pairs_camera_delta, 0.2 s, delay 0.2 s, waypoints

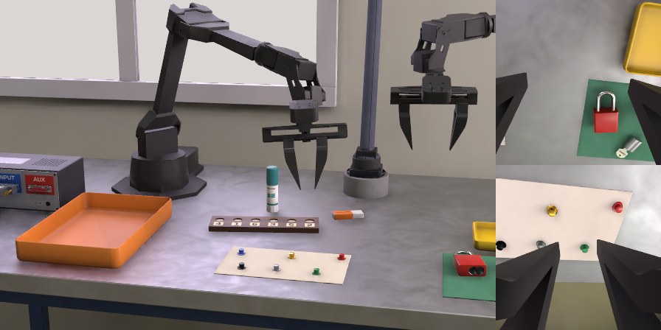R 106 32 1416, 5 100 -3, 100 -5 -6, 24. L 334 -39 1447, 3 95 30, 98 2 -17, 66. Camera 537, -1 -96 -26

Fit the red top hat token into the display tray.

R: position x=+41 y=+65 z=-13 rotation rx=-5.5 ry=-2.7 rz=-0.3 | L: position x=-1 y=+1 z=+0 rotation rx=-0.4 ry=+0.4 rz=+0.1
